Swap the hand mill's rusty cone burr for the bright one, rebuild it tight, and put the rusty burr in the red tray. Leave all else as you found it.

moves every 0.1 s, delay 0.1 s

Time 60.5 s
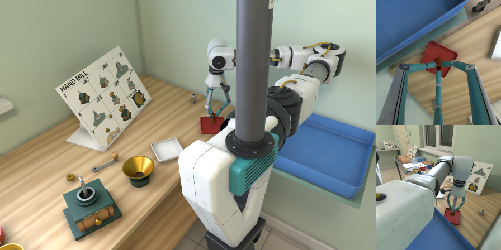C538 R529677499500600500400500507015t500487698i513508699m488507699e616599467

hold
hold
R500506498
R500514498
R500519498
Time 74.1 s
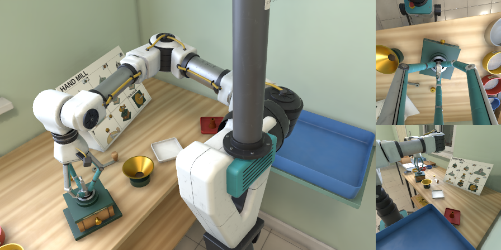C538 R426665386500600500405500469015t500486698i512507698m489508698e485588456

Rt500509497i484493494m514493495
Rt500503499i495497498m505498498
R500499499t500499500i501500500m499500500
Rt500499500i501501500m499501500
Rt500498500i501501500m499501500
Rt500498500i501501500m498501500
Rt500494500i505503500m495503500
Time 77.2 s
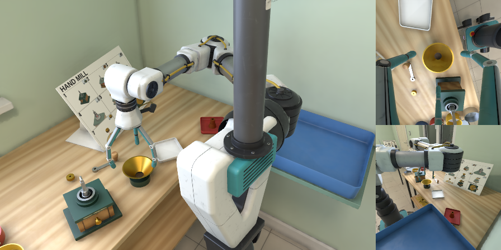C538 R458666422500600500506500400134t500427700i564537700m437537699e524599483

R501510500
hold
hold
hold
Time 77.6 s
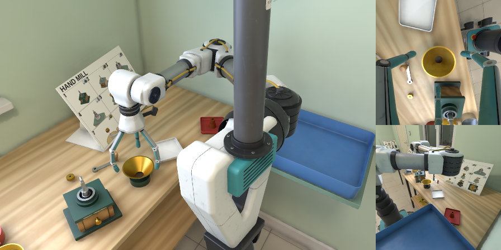C538 R458670422500600500510500400134t500427700i564537700m437537699e526603483

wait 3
R500510499
R500523498t500503500i499499500m503499500
R500538498t500508500i494496500m507496500
R500544499t500512500i491495500m511494500e504525499
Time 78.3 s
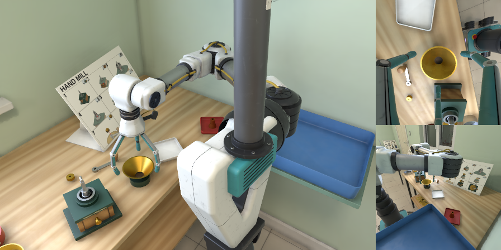C538 R458675422500600500510500400131t500428700i563536700m438536699e526605483

R501541499t500512500i491495500m511494500e505522499
R501531499t500512500i490495500m511494500
R500518499t500512500i490495500m510494500
R500508499t500512500i490494500m510494500
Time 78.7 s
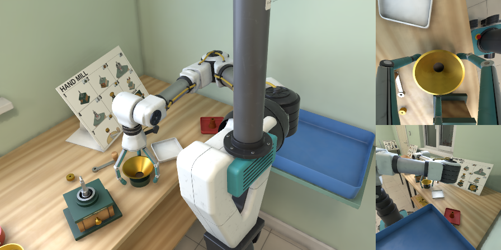C538 R459689422500600500510500400100t500445700i551529700m452528699e527613483

R500502499t500512500i490494500m510494500
Rt500511500i490494500m510494500
Rt500505500i490494500m504497500
Rt500503500i496497500m500499500
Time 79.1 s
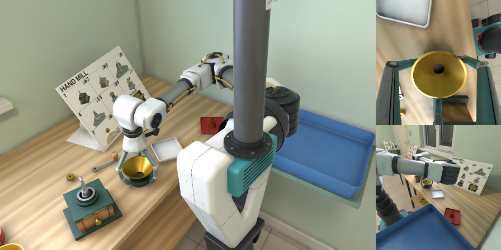C538 R458691422500600500510500400071t500459700i537522700m463521700e527614482

Rt500503499i497498499m504498499
Rt500510498i490494498m513493498
Rt500516497i481489496m521488496
Rt500518497i478488495m523486495
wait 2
R500489499i479487495
R499478498
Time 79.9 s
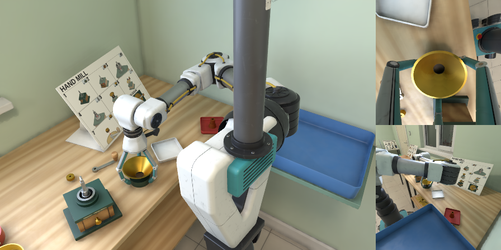C538 R459691422500600500510500400068t500461699i536521699m465521699e527614483

R494463493
R489453486
R482449478
R476450472
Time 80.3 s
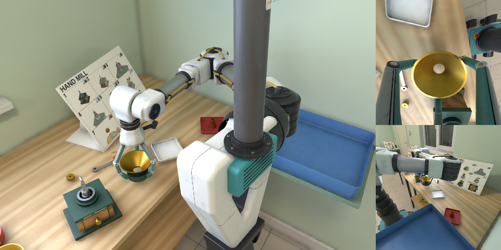C538 R457680421500600500509500400068t500461699i536521699m465521699e524609482

R472452467
R471452466
R471452466e461469477
R471452466e463469475
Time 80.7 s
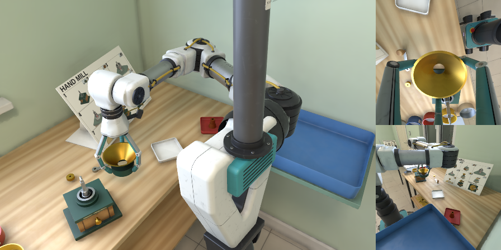C538 R447662410500600500510500400068t500461699i536521699m465521699e510598476

R469455464e463469471
R468460462
R465469459
R466481460
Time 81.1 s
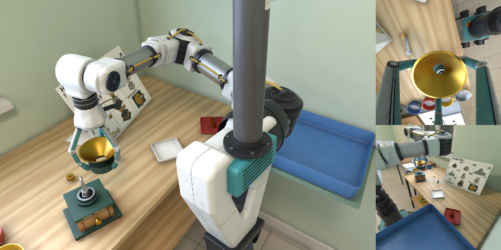C538 R436646398500600500509500400068t500461699i536521699m465521699e495587466

R474496469
R484507480
R493508491
R498504497
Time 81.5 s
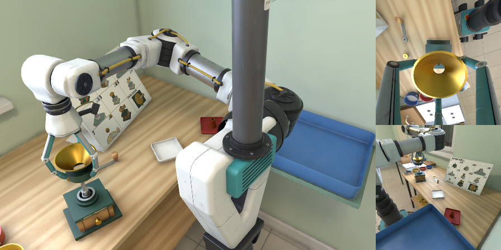C538 R426644386501600500510500400068t500461699i536521699m465521699e484585454

hold
hold
Ri478488495
hold
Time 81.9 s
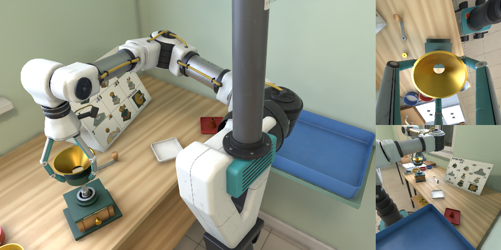C538 R425645386500600500510500400068t500461699i536521699m465521699e484585455

hold
R500510499
R499522499
R499537499
R499542499
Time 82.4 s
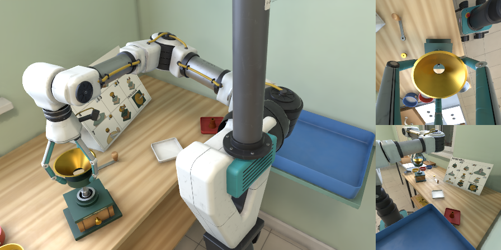C538 R425650386500600500510500400068t500462699i536521699m465521699e484590455

R501539499
R501530499501499501500
R500522499
R500518498
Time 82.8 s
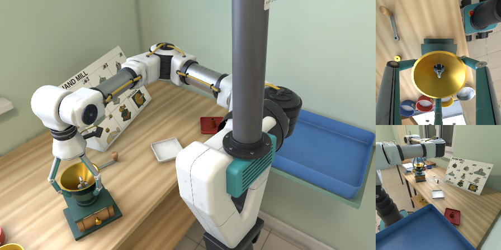C538 R425663386500600500510500400068t500462699i536521699m465521699e484596456

R500515498e501507501
R501513499e501506501
R500508499e501504501
Re501503501
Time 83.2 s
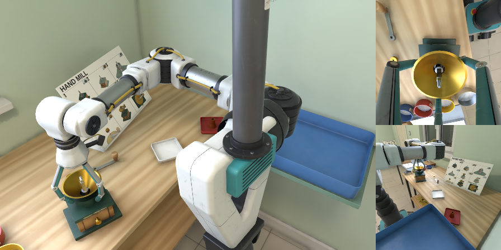C538 R425670386500600501510501401068t500462699i536521699m465521699e484599456

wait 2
R500500499t500508499i489494498m511493498
Rt500501500i500500501m500500501
Rt500499500i501500500m499500500
Rt500498500i501501500m499501500
Rt500498500i501501500m499501500
Rt500497500i502501500m498501500
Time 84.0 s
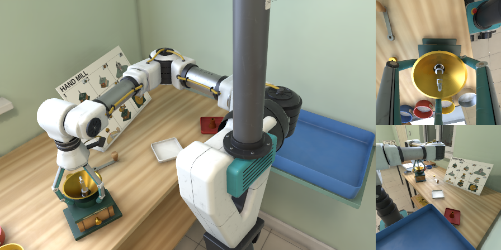C538 R425670386500600500510501401073t500459699i538523700m463522700e484600456

Rt500491500i507504500m493504500
Rt500486500i511506500m489506500
Rt500483500i514508500m486508500
Rt500483500i515508500m485508500
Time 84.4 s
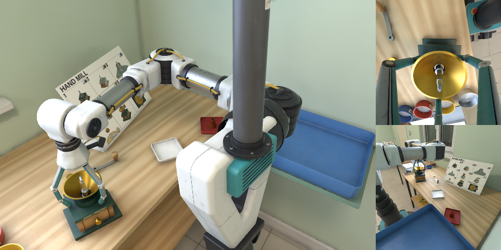C538 R425670386500600501510501401100t500444699i549529700m452528700e484600456

Rt500485501i514507500m486508500
Rt500490500i508504499
Rt500496500m496502500
hold
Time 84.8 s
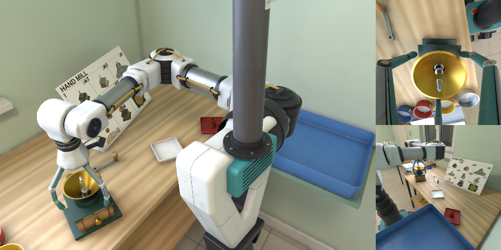C538 R425670386500600501510501401130t500429700i562535699m438536700e484599456

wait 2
R500491498
R500481498
R500471498
R500466498
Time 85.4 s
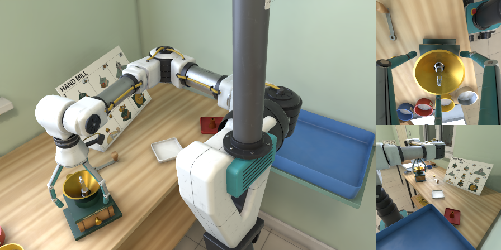C538 R425666386499600501510501401130t500429700i562535699m438536700e484598456

R500464499
R500463499
R501463499
R500463500t500503500i496498501m501499500
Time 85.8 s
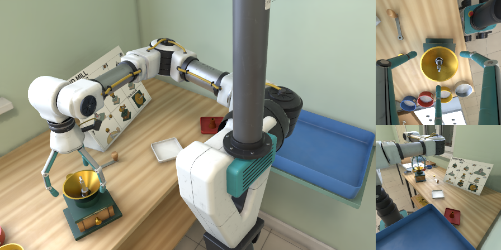C538 R425654386499600501510501401130t500429700i562535699m438536700e484591456

R497467511t500508500i492495501m506496500
R494473525t500512500i489494500m509495500e511485509
R491486542t500512500i490494500m510495500
R489498553t500512500i490494500m510495500
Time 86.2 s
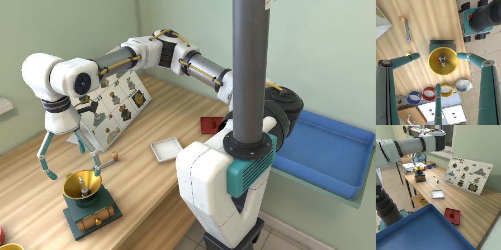C538 R423642394499600501510501401107t500441700i551529699m447531700e488584458

R488511557t500512500i489494500m510494500
R488520556500501500500t500512500i490494500m510494500
R489528552t500512500i490494500m510494500
R490536548t500512500i490494500m510494500
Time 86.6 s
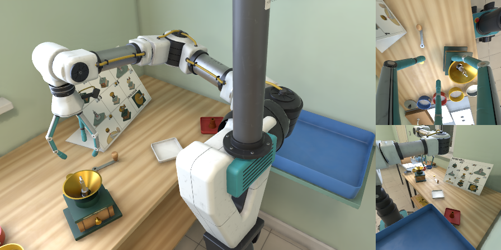C538 R420647412500600500510500400080t500455700i540523700m458524700e493588464

R491542542t500512500i489494500m510494500
R492548536t500512500i489494500m511494500e510525509
R493550529t500505500i491495500m511494500e508525507
R495550522t500505500i495497500m505497500e506525504
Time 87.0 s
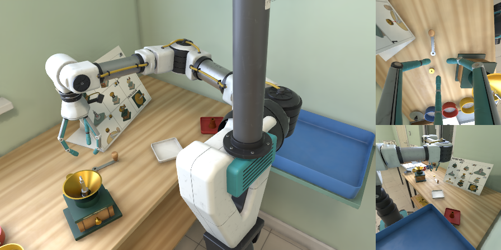C538 R416663428500600500510500400049t500471700i526515700m471517700e498597469

R497543514t500503500i497498500m505497500
R499531506t500505499i496498499m504497499
R500517501t500509498i488493497m512493497
R500507499t500500501i501500500m501499500
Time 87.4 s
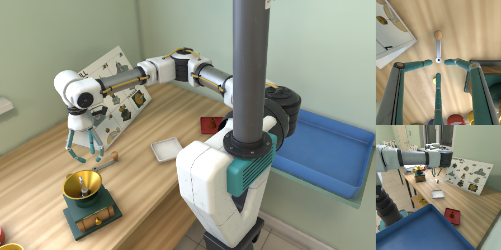C538 R415678433500600500510500400031t500477699i518510698m480511699e500606470

Rt500497501i504502501
hold
hold
hold
hold
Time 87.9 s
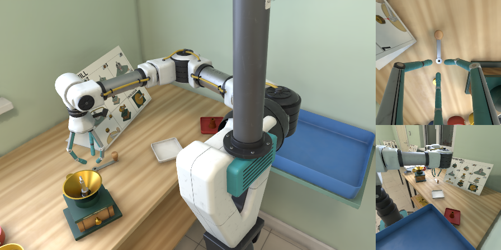C538 R415679433500600500510500400037t500475700i522512699m478512700e500606470

R501507498500499500500
R501515498
R501523498500499499500
R500524498
R500522498
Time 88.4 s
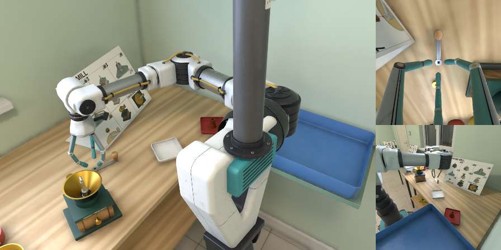C538 R415685433500600500511500401037t500475700i522512699m478512700e500610469

R501518499t500503500i498499500m503499500
R501512499t500509500i493496500m505498500
Rt500505500i491495500m505498500
R500501499t500505500i496498500m504497500
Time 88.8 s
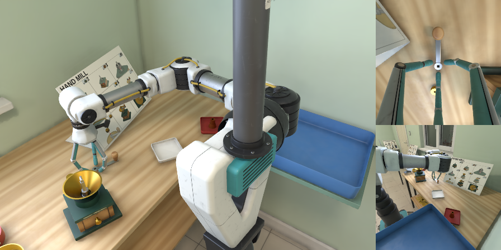C538 R415691433501600500511500401031t500478700i520511699m481511700e500613469

Rt500504500i497499500m504497500
Rt500505498i495498498m505497498
Rt500511496i487492495m512493495
Rt500516494i480488492m519489492
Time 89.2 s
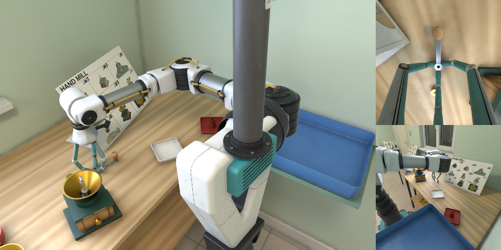C538 R415691433500600500511500401020t500484699i514508699m486508699e500613469

Ri480488492m519489492
Rm519489492
R500497499
R500489499
R500479497
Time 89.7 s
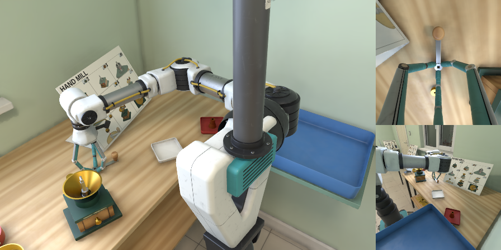C538 R415691433500600500511500401016t500486698i512507699m487507698e500613469

R501465492e498481502
R503454484e496476501
R506450473e494474498
R508450463e491476495
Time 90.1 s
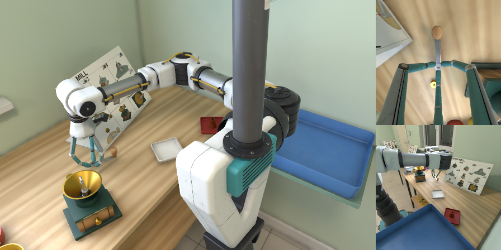C538 R416681431500600500511500401016t500486698i513507699m487507698e499607469

R509451459500501499500i479489491m518490493e489476492
R509452457e487476490
R509453456e486475488
R509455455500501500500
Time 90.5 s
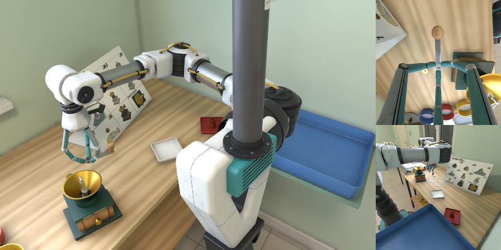C538 R419663417500600500510500400016t500486698i513507699m487507698e496598467

R510458452
R511462450500501499500
R511468447500501499500
R511476449
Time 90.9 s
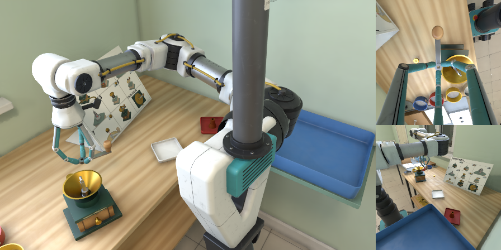C538 R423646398500600500509500400016t500486698i513507699m487507698e488587459

R508492462
R505505477
R502509490
R501505496
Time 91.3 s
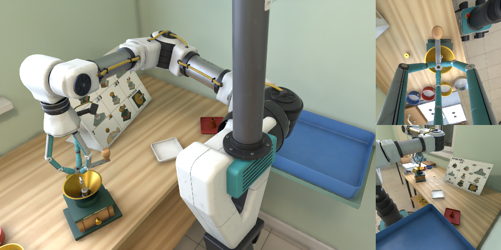C538 R425644386500600500508500400016t500486698i513507699m487507698e484587455

hold
hold
R500499499500501500500
hold
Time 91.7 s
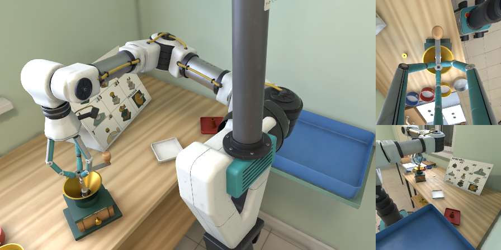C538 R426645385500600500508500400016t500486698i513507699m487507698e484587455

hold
hold
R500500499
R500502500i478489491
R500504501501501500500
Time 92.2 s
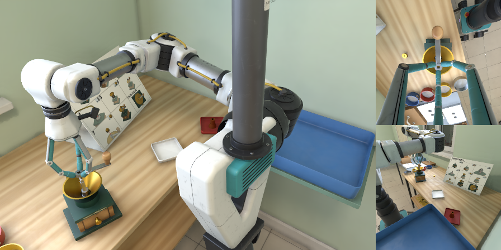C538 R426645385500600500507500400016t500486698i513507699m487507698e484587455

R500505500
R500505499
R500506498
R501506498
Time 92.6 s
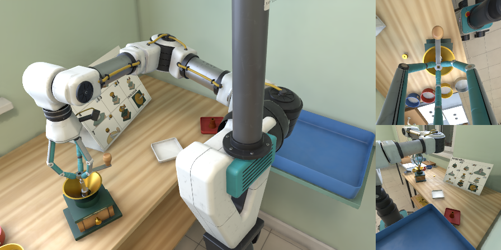C538 R425647386500600500506500400016t500486698i513507699m487507698e484588455

R500507499
R500506499
R500506499
R500506499e502501502
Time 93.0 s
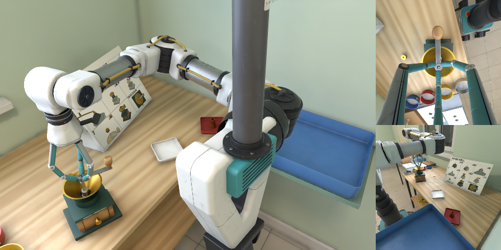C538 R426650386500600500506500400016t500486698i513507699m487507698e484589455

R500506499
R500504499
R500502499
hold
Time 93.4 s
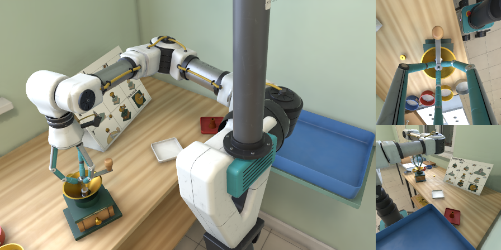C538 R426652386500600500506500400016t500486698i513507699m487508698e484590455

hold
R500499499500500500500t500510497i483491493m513492496
Rt500503499i494497498m505497499
Rt500499500i501500500m499500500
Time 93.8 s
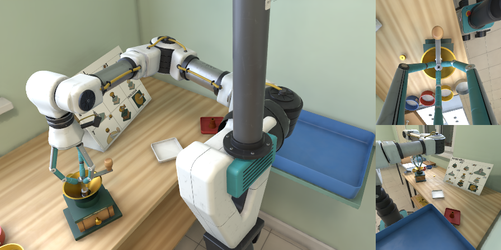C538 R426652386500600500506500400017t500486698i513508699m487508698e484590455

R500499499t500499500i501501500m499501500
Rt500498500i501501500m499501500
Rt500498500i501501500m499501500
Rt500494500i506503500m495503500
Rt500493500i507503500m493503500
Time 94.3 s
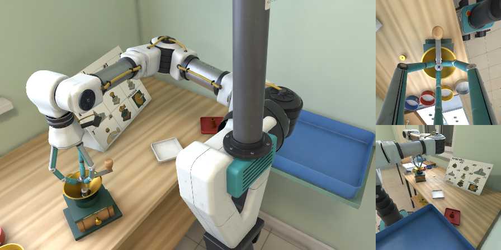C538 R426652386500600500506500400023t500483699i515509699m484509699e484590456

Rt500494501m495503501
R500497498t500496501i502501500
R500488498
R499478500500498500500t500498500i501501500m499500500
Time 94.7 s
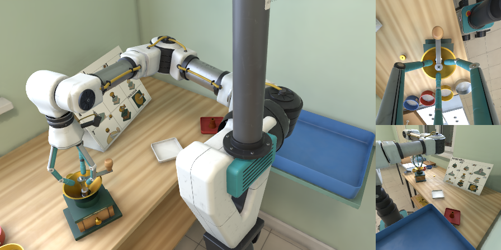C538 R426651386500600500506500400037t500475699i522512699m478513700e484590455

R492474509500491500500
R484478519500482500500
R475494531500473500500
R469510537500467500500
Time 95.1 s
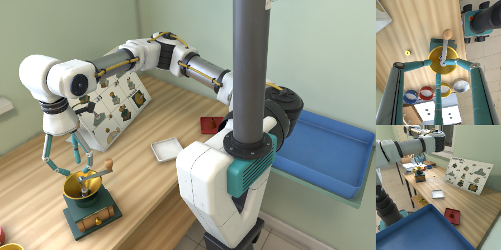C538 R421644392500600500525500403039t500474699i523513699m478513700e485587456

R468525539500465500500
R469532538501466500500
R472538535501468500500e500521502
R474542532501470501500
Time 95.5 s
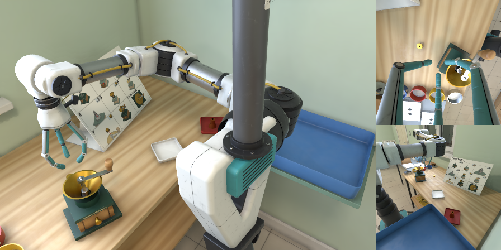C538 R411653405501600500559499419039t500474699i523513699m478513700e485593457

R476545530501472501500
R477545529501473501500
R478544527501475501500
R480542524500477501500
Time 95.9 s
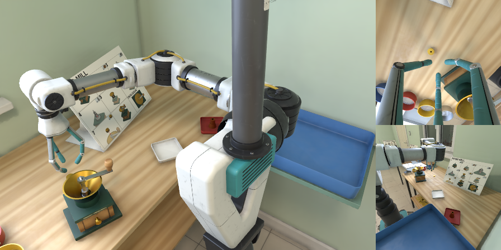C538 R401671418501600500586499448039t500474699i523513699m478513700e484603456

R486535516500484501500
R493527508
R497515502501497501500
hold
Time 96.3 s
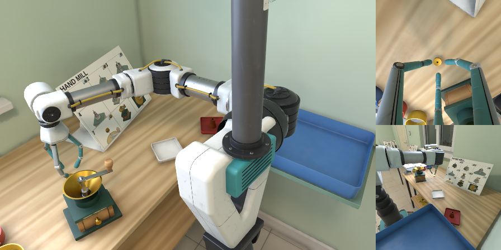C538 R397681422501600500592499461039t500474699i523513699m478513700e483608454

hold
hold
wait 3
R500508499
R499516499e500507498
